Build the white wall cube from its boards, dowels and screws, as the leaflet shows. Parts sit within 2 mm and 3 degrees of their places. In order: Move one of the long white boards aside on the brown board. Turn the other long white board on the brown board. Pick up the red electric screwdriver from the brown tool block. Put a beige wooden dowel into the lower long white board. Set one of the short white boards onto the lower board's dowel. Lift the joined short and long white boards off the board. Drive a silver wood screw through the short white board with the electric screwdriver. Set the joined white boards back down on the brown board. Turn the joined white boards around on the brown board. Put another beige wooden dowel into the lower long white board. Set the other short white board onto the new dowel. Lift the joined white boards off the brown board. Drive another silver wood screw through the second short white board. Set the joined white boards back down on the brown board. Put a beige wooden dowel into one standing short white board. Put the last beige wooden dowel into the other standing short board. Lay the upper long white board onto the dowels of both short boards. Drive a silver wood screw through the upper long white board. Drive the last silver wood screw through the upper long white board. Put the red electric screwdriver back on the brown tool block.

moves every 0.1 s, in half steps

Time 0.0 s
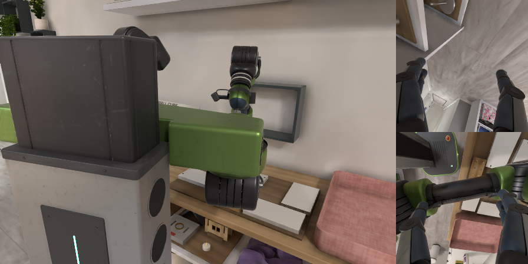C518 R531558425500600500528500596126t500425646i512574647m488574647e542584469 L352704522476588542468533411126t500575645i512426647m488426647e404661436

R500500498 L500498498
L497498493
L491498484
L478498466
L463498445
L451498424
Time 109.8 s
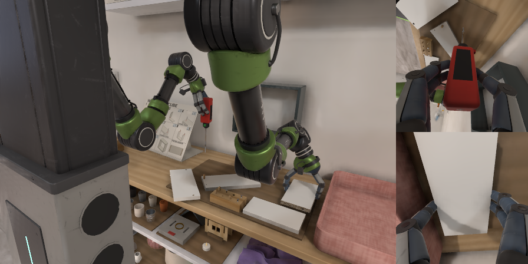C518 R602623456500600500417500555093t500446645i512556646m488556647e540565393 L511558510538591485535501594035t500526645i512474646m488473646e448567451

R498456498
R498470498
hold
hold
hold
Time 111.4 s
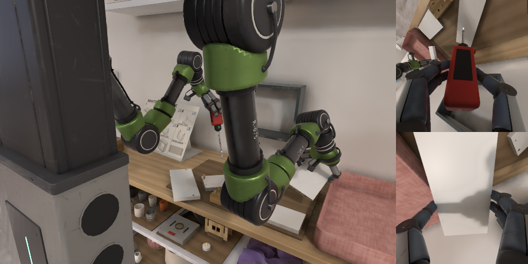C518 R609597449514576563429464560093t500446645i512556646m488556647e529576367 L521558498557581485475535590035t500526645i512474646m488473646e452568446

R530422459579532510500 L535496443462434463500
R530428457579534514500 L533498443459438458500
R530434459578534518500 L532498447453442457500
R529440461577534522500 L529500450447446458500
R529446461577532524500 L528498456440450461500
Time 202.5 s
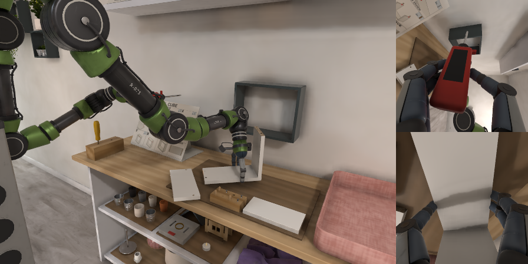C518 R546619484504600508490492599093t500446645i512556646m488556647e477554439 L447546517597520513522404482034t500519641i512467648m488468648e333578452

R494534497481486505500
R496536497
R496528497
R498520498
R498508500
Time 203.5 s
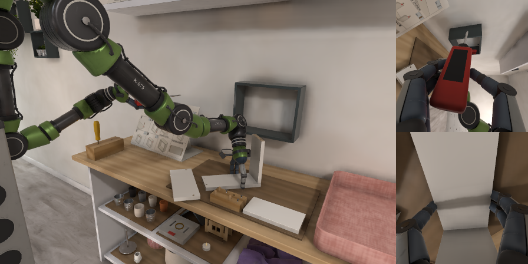C518 R545627484502600500483500599093t500446645i512556646m488556647e480549444 L447546517597520513522404482034t500519641i512467648m488468648e333578452

hold
hold
Rt500541494i500465498m500465498
R496500499t500520500i500483501m500483501
Rt500499500i500500501m500501500
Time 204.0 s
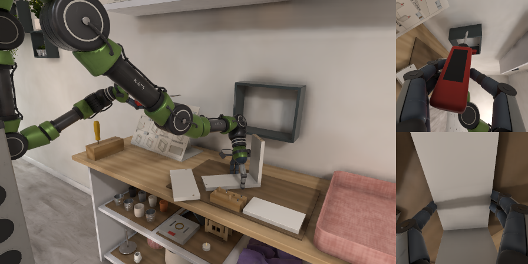C518 R545627484502600500484500599094t500446645i512556646m488556647e480549443 L447546517597520513522404482034t500519641i512467648m488468648e333578452

Rt500498500i500502500m500502500
Rt500498500i500503500m500503500
R498498498t500497500i500503500m500503500
Rt500491500i500508500m500508500
Rt500488500i500513500m500509500
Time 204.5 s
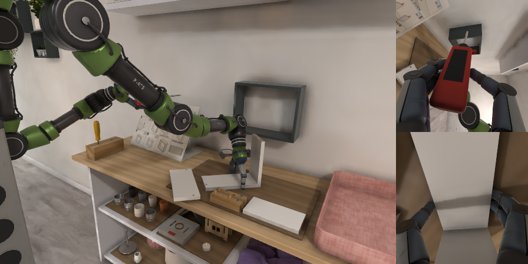C518 R545627484502600500484500599105t500440645i512561647m488562647e480549444 L447546517597520513522404482034t500519641i512467648m488468648e333578452

Rt500491500i500512499m500506500
Rt500497500i500505500
Ri500498500
R498490500i500496500
R498478500
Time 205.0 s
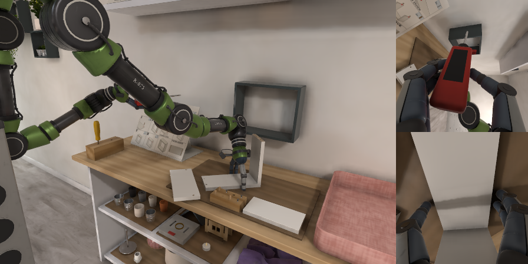C518 R545627484502600500484500599120t500432645i512569646m488568647e480549444 L447546517597520513522404482034t500519641i512467648m488468648e333578452

R498460500
R496442497
R496436497
R496442497
R498458498
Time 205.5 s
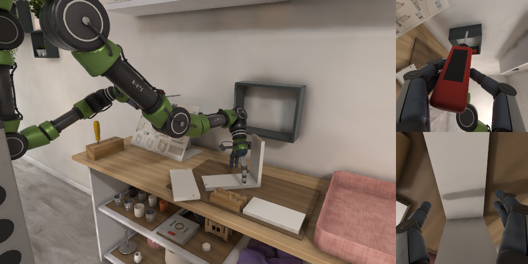C518 R545617484502600500483500599119t500432645i512568646m488568647e479552442 L447546517597520513522404482034t500519641i512467648m488468648e333578452

R498476500
hold
hold
hold
R497496495500498500500t500501500i500498500m500499500
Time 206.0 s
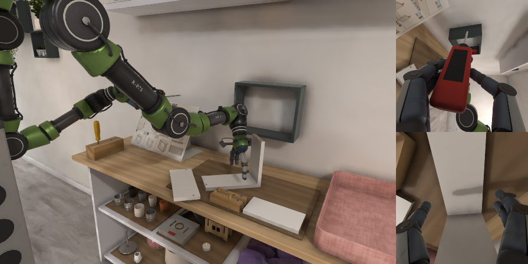C518 R545615484502600500483500599119t500432645i512568646m488568647e478552442 L447546517597520513522404482034t500519641i512467648m488468648e333578452

R490496488500492500500t500510500i500490500m500491500
R480494474500482500500t500513500i500487500m500488500
R460492450500464500500t500512500i500487500m500488500
R440488426500446500500t500512500i500487500m500488500
R422484403500430502500t500512500i500487500m500488500
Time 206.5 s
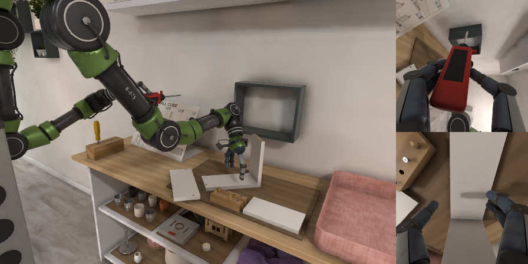C518 R539614476502600501463500593085t500449645i512550646m488551647e471560435 L447546517597520513522404482034t500519641i512467648m488468648e333578452

R412482389498420502500t500512500i500487500m500488500
R411480384498416502500t500512500i500487500m500488500
R414482389498420502500t500512500i500488500m500488500
R429484408498434502500t500512500i500488500m500488500
R447488434498452500500t500512500i500488500m500488500
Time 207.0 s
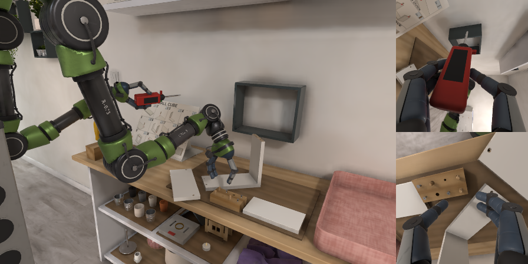C518 R523610456500600501422500562048t500467646i512531646m488534647e448575412 L447545516597520513522404482034t500519641i512467648m488468648e333578452

R469492460498470500500t500512500i500488500m500488500
Rt500512500i500488500m500488500
Rt500501500i500499500m500495500
Rt500510497i500493498m500492498
Rt500504500i500497500m500497500
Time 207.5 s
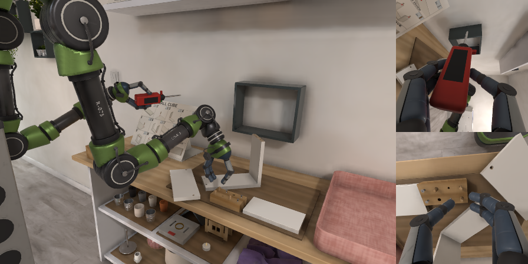C518 R520610452500600500416500555022t500480644i512520646m488520646e443577407 L447546517597520513522404482034t500519641i512467648m488468648e333578452

Rt500509497i500493498m500493498
Rt500519492i500485495m500484495
Rt500503500i500498500m500497500
R497500495t500508497i500493498m500493498
R494504491t500488505i500507503m500507503
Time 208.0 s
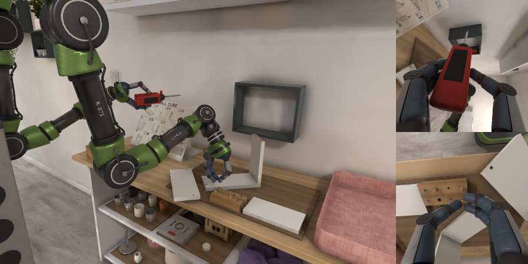C518 R520610452500600500416500555001t500492641i512510644m488511644e443577407 L447546517597520513522404482034t500519641i512467648m488468648e333578452

R489512484500502500500
R484520475i500507503
R483526472
R486528475
R489528484
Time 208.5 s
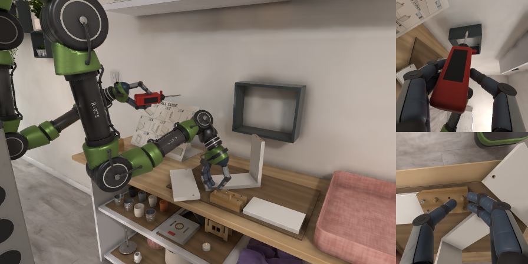C518 R518614448500600500417500555018t500482645i512517647m488517646e439578404 L447546517597520513522404482034t500519641i512467648m488468648e333578452

R494522491
R497514495
hold
R498502498
hold
hold
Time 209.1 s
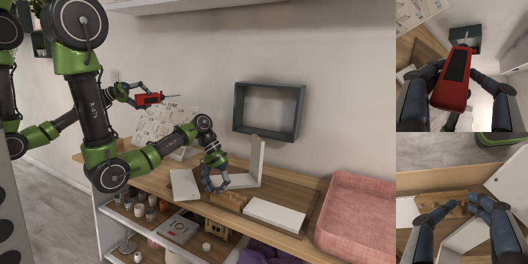C518 R517617447500600500417500555018t500482645i512517647m488517646e438578403 L447546517597520513522404482034t500519641i512467648m488468648e333578452

hold
hold
hold
hold
R500500500
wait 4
R498502498
R498506498
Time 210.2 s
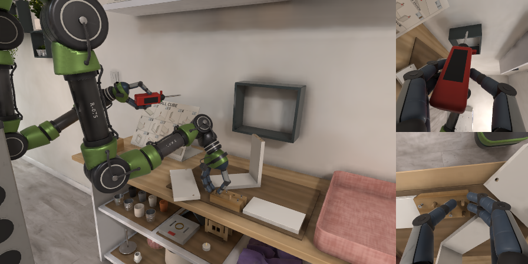C518 R518617447500600500417500555018t500482645i512517647m488517646e438578403 L447546517597520513522404482034t500519641i512467648m488468648e333578452

R496508497
R496508499
R496506499
hold
hold
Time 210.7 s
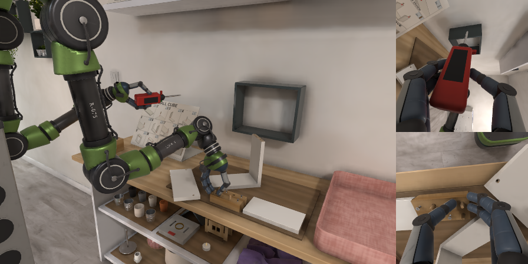C518 R517619447500600500417500555018t500482645i512517647m488517646e438578402 L447546517597520513522404482034t500519641i512467648m488468648e333578452

hold
Rt500504500i500496500m500496500
Ri500495500
Rt500504500i500495500m500496500
Rt500504500i500494500m500495500
Rt500504500i500495500
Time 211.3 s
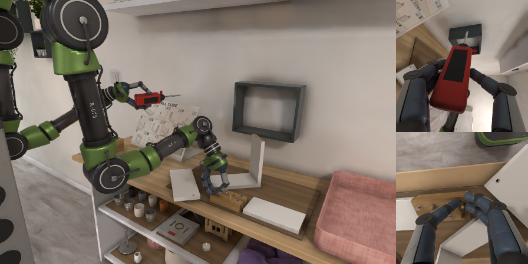C518 R517619447500600500417500555007t500487645i512511647m488511646e438578402 L447546517597520513522404482034t500519641i512467648m488468648e333578452

Rt500504500i500494500m500495500
Rt500504500i500494500m500495500
Rt500504500m500495500
Rt500501499i500498499m500499499
Rt500505498i500497498m500496498
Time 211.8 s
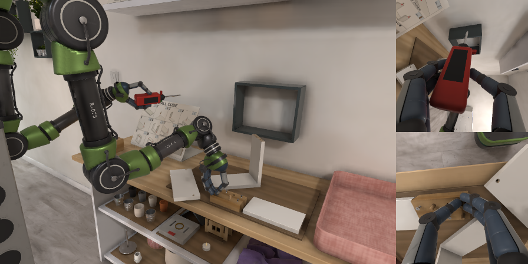C518 R517619447500600500417500555000t500490645i512504646m488509647e438578402 L447546517597520513522404482034t500519641i512467648m488468648e333578452

Rt500508495i500495496m500493496
Rt500509496i500494497m500492496
Rm500491496
Rt500505498i500497499m500494498
Rt500501500i500499500m500500501
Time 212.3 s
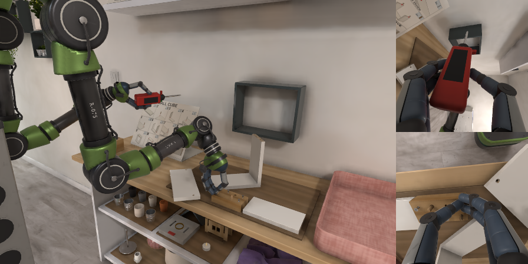C518 R517619447500600500417500555000t500495643i512503645m488504645e438578402 L447546517597520513522404482034t500519641i512467648m488468648e333578452

Rt500502500i500498500m500499500
Rt500503499i500497499m500498499
Rt500501500i500499500m500499500
Ri500498500
hold
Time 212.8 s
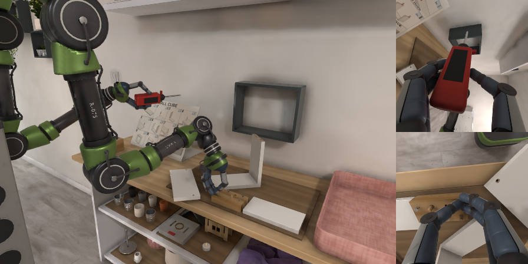C518 R517619447500600500417500555000t500494644i512503646m488504645e438578402 L447546517597520513522404482034t500519641i512467648m488468648e333578452

hold
R500496498t500502499i500497499
R500492498t500503499m500498499
R500486498
R498480500
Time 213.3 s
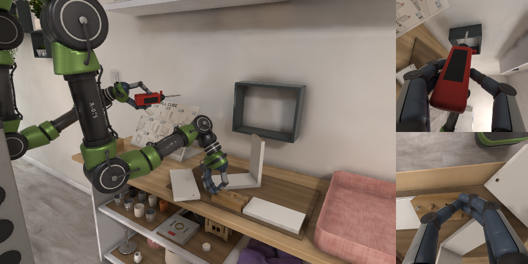C518 R518618447500600500417500555000t500494644i512503646m488504645e438578403 L447546517597520513522404482034t500519641i512467648m488468648e333578452

R498472500t500504498i500497498m500497499
R498464500t500505498i500496498
R498462498t500506498i500495498m500496499
R498464498t500506497i500494498m500495498
R498472498t500507496i500493497m500494497
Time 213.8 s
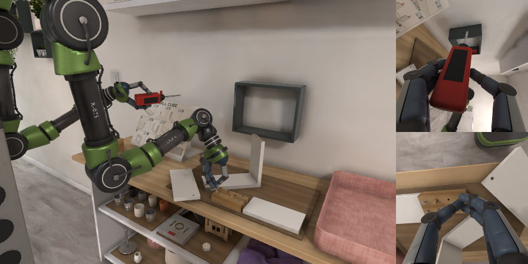C518 R517611447500600500417500555000t500495644i512502646m488503645e439578403 L447546517597520513522404482034t500519641i512467648m488468648e333578452

Rt500507496
Rt500501500i500499499m500499500
Rt500500501m500501501
Ri500499500
Ri500499500
hold
Rt500497500i500503500m500503500
Rt500491500i500510500m500509500
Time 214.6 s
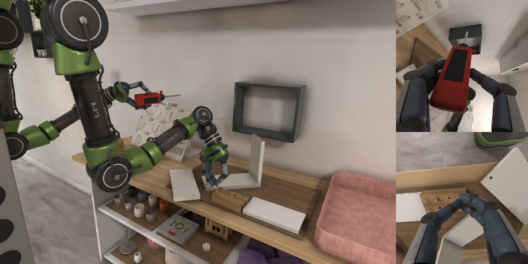C518 R518610447500600500417500555000t500493645i512504646m488505646e439578404 L447546517597520513522404482034t500519641i512467648m488468648e333578452

Rt500488500i500513500m500512500
Rt500490501i500511501m500511501
hold
Ri500503500
Rm500501500
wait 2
